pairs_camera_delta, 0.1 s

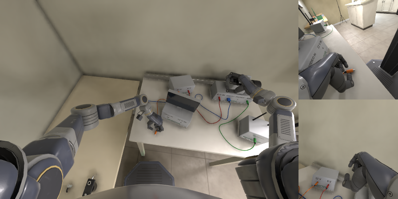R 422 -88 646, -50 -2 86, 0 -100 -2, 12, tips 17 28 106, 18 66 108, 7 44 74, -10 40 66, -21 39 59. L 35 206 764, -10 82 57, -96 -22 15, 11, tips 17 -29 106, 18 -65 108, 6 -44 75, -10 -41 66, -22 -39 60. Base. Head 0 56. Camera 777, 0 -56 -83

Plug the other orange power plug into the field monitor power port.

R: position x=+0 y=+0 z=+0 rotation rx=+0.0 ry=+0.1 rz=+0.0 grip=+1 thumb thumb_x=+0 thumb_y=+0 thumb_z=+0 index index_x=+0 index_y=+0 index_z=+0 middle middle_x=+0 middle_y=+0 middle_z=+0 ring ring_x=+0 ring_y=+0 ring_z=+0 little little_x=+0 little_y=+0 little_z=+0 | L: position x=+9 y=+10 z=+13 rotation rx=+0.0 ry=+0.7 rz=+0.2 thumb thumb_x=+0 thumb_y=+0 thumb_z=+0 index index_x=+0 index_y=+0 index_z=+0 middle middle_x=+0 middle_y=+0 middle_z=+0 ring ring_x=-1 ring_y=-1 ring_z=+0 little little_x=+0 little_y=+0 little_z=+0 | base forward=+0 left=+0 turn_left=+0.0
